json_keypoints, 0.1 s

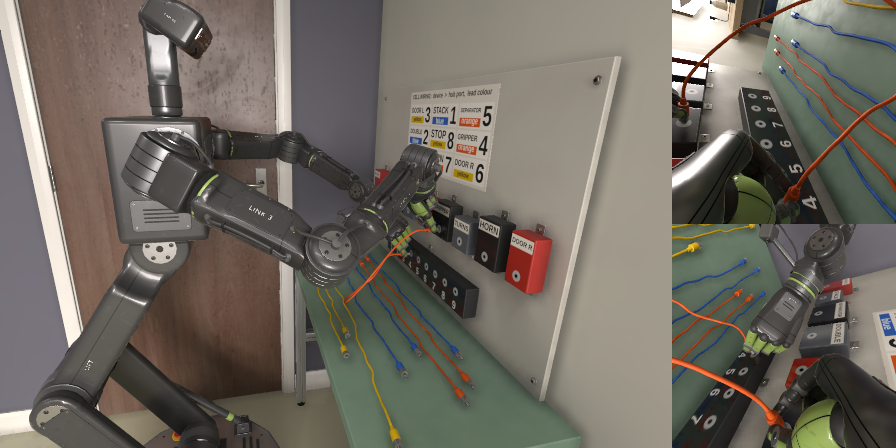R 619 -89 230, 54 -2 -84, 1 100 -1, 1, tips 14 34 124, 18 56 125, 7 45 63, -10 43 56, -22 42 51. L 620 54 107, 59 1 -81, -1 100 1, 1, tips 13 -35 124, 16 -57 125, 7 -45 63, -10 -43 56, -22 -42 51. Base. Camera 176 -890 497, 23 93 -29, 97 -24 2
{"right": {"points": [554.4, -86.7, 330.9, 619.2, -99.4, 230.2, 619.5, -78.4, 229.9], "thumb": [14.3, 34.5, 123.9], "index": [17.8, 56.3, 125.4], "middle": [6.8, 44.6, 62.8], "ring": [-9.7, 43.1, 56.3], "little": [-21.6, 42.0, 51.1]}, "left": {"points": [549.2, 52.4, 204.1, 619.7, 64.3, 107.2, 619.9, 43.3, 107.0], "thumb": [13.1, -34.5, 124.2], "index": [16.3, -56.5, 124.6], "middle": [6.9, -44.6, 62.9], "ring": [-10.2, -42.6, 56.1], "little": [-22.2, -41.6, 51.2]}, "base": [0.0, 0.0, 0.000]}

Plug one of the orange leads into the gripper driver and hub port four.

{"right": {"points": [565.2, -87.9, 330.3, 630.2, -100.0, 229.7, 630.4, -80.0, 229.4], "thumb": [16.3, 60.0, 113.0], "index": [20.8, 31.9, 113.4], "middle": [6.8, 44.6, 62.7], "ring": [-9.8, 43.1, 56.5], "little": [-21.2, 42.0, 51.1]}, "left": {"points": [560.1, 53.4, 205.4, 630.9, 64.6, 108.6, 631.0, 44.6, 108.5], "thumb": [15.0, -61.5, 113.2], "index": [20.2, -33.2, 113.8], "middle": [6.9, -44.6, 63.2], "ring": [-10.3, -42.8, 55.7], "little": [-21.8, -41.7, 51.8]}, "base": [-0.1, -0.1, 0.000]}
